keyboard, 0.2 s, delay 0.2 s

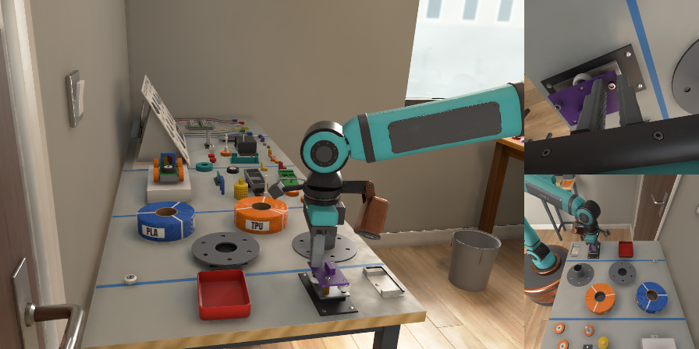R 122 436 782, 0 100 0, -4 0 100, 14. Base. Camera 494, 1 32 95, 100 -4 0

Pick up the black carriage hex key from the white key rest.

> x14
